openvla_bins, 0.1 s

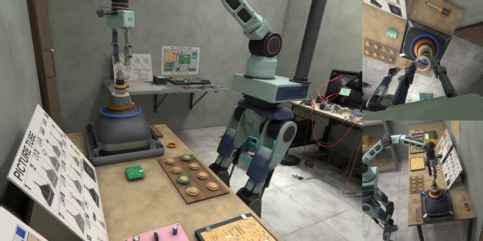R -244 -253 948, -5 94 35, -86 -22 46, 47. Base. Camera 480, 6 -94 -34

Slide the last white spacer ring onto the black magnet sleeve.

126 133 131 128 128 128 69 128 128 128
